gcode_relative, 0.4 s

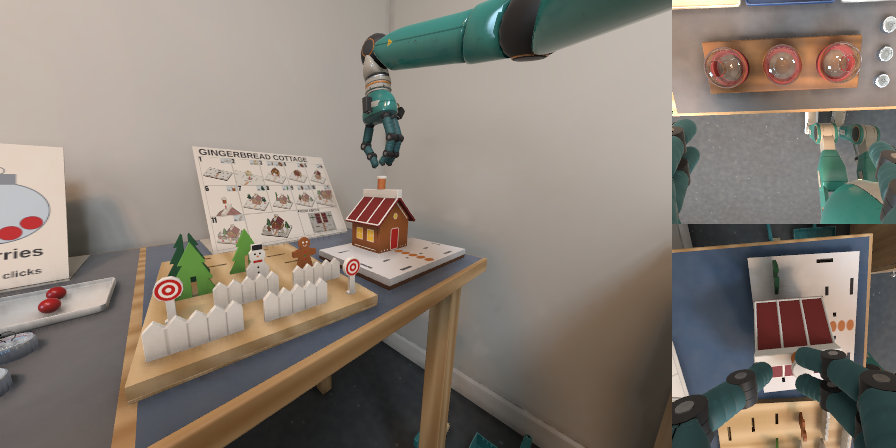R 565 -451 224, -8 -1 -100, -100 -4 8, 17, tips 0 -17 146, 12 16 147, -12 16 146. L 355 323 296, 0 0 -100, 0 -100 0, 126, tips 0 75 145, 12 -74 147, -12 -74 147. Base. Head -34 10. Camera 167 -52 167, 81 -55 -18, -56 -83 0

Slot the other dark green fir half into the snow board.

T1 G91 G1 X1.1 Y88.2 Z-19.9 A0.2 B-0.4 C-0.5 S16.4
